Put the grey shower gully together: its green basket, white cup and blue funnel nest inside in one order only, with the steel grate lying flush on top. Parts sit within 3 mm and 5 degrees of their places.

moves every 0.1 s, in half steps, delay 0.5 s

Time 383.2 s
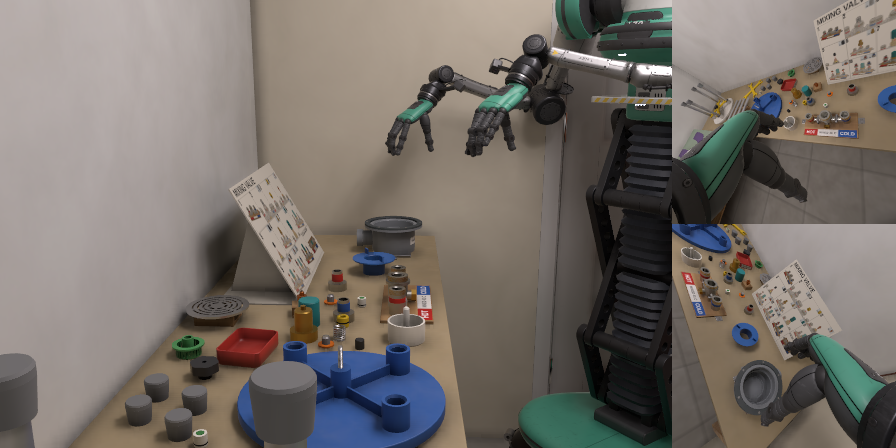C514 R553555698500600500414500449096t515488623i521606624m504606625r487607622l472604602e652528728 L583543595501600500586500552096t515512623i521394624m504394625r487393622l472396602e677508564

hold
Rm500498500
Ri498500500m500481499r500489501l500498501
Ri496500500m500456485r500458494l502476507
Ri495500500m502444462r502436467l506446496
Rm502458456r503449447l507439468
Ri498500500m502482468r502476456l504462454
Rl502488463
Rm500499494l500500483
Rm500500496r500501495l501500494
R500498500r500500498 L500498500
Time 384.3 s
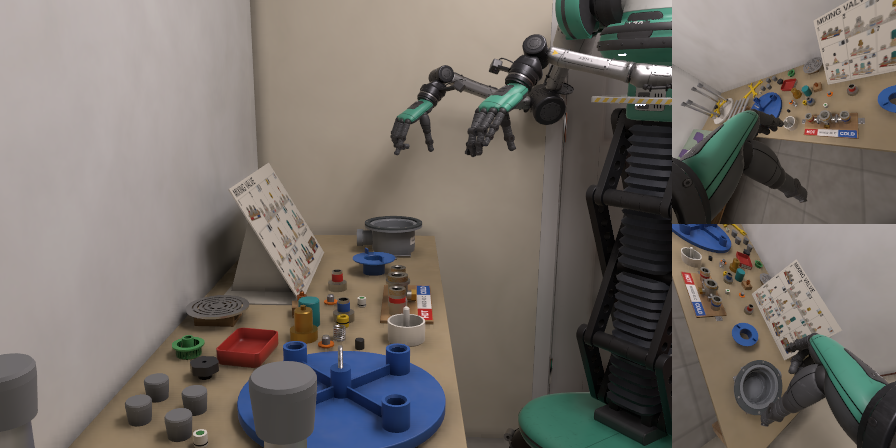C514 R553555698500600500414500449076t515488623i517605624m505553600r488551604l476564606e652528728 L583543595501600500586500552096t515512623i521394624m504394625r487393622l472396602e677508564

Rm500500498r500500498e498506501 Le498504499
Rr500500498e497512503 Le498510499
Rr500500498e493520504 Le495518497
R500496500e491526504 Le493520496
Re489530505 Le491524496
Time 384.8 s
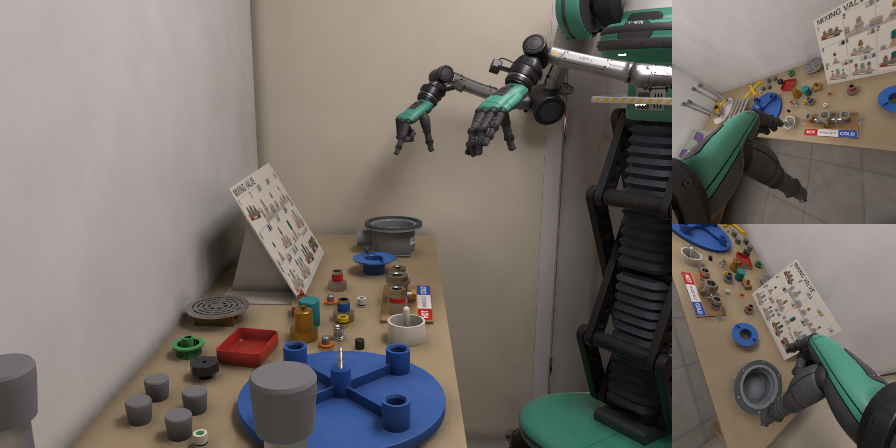C514 R553555698500600500414500449072t515488623i516605624m506544575r490540568l479539560e652528728 L583543595501600500586500552096t515512623i521394624m504394625r487393622l472396602e677508564

Re485534506 L500496500e489528497
Re483536506 Le486530495
Re483538506 Le486532495
Re481538505 Le486530495
R501498502e481536505 Le484530496
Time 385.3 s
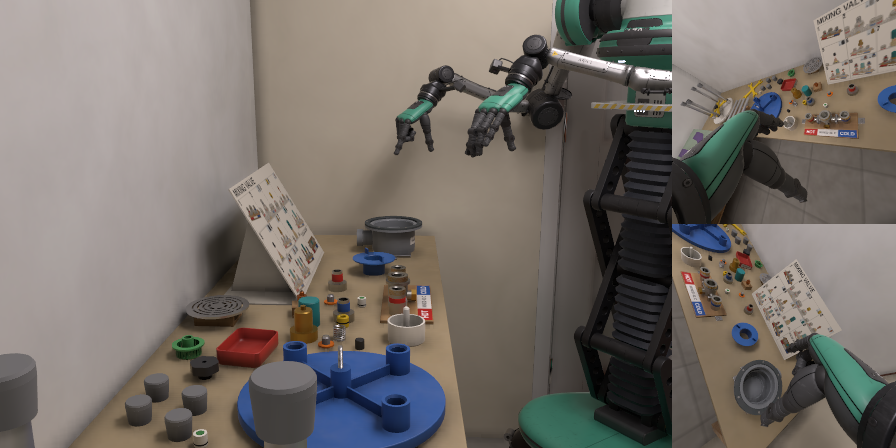C514 R553555698500600500414500449072t515488623i516605624m506544574r490540566l479539559e651531729 L583544595501600500586499552096t515512623i521394624m504394625r487393622l472396602e676511564

Re481534505 Le486528495
Re483530505 Le487526497
Re485524504 L502498499e489522497
Re486520504 L502500499e491516498
R500500500 Le493512498
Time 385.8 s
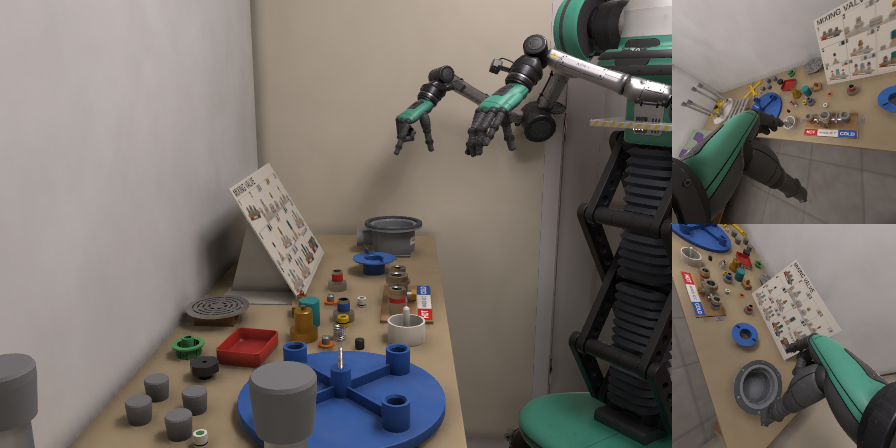C514 R553555698500600500414500449072t515488623i516605624m506544574r490540566l479539559e647540730 L583543595500600500586500552096t515512623i521394624m504394625r487393622l472396602e673518563

L499500502
hold
hold
hold
hold
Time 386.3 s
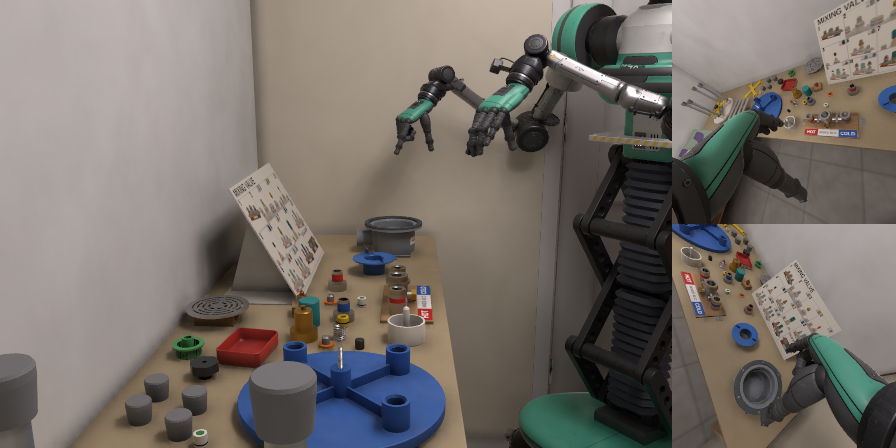C514 R553555698500600501414500449072t515488623i516605624m506544574r490540566l479539559e642547731 L584543595501600500585499552096t515512623i521394624m504394625r487393622l472396602e670525562

hold
R499502482t500504501i500496501
R498502459t500510501i500491501
R494500431t500511501i500489501
R491500411t500513500i500487500
R490500399t500512500i500487500
